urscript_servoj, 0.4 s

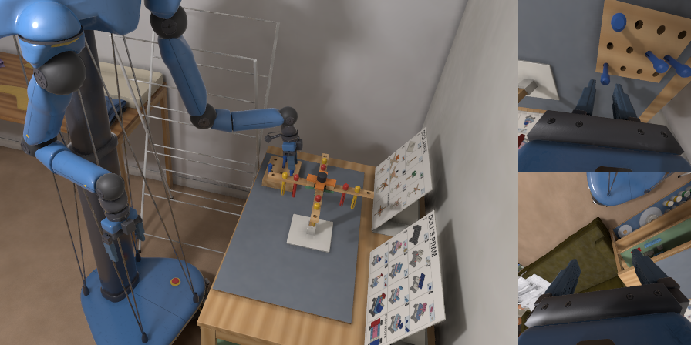R joints 8 -40 136 0 -88 0, 225 -236 973, 14 -2 -99, 14 99 0, 94. L joints 37 10 84 5 -83 -24, 461 482 918, 20 5 -98, -24 97 0, 33. Torso joints 835. Base. Camera 927 -877 2004, -32 71 -63, 88 46 7
servoj([0.1367, -0.6973, 2.3750, -0.0018, -1.5396, 0.0048]) # right
rq_move(0) # right
servoj([0.6505, 0.1825, 1.4646, 0.0838, -1.4558, -0.4135]) # left
rq_move(167) # left
set_torso([0.835])
set_base([0.000, 0.000, 0.0000])

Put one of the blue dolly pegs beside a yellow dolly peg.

servoj([0.1356, -0.6967, 2.3747, -0.0021, -1.5400, 0.0058]) # right
servoj([0.6496, 0.1848, 1.4203, 0.0833, -1.4135, -0.4155]) # left
set_base([0.000, 0.000, 0.0001])
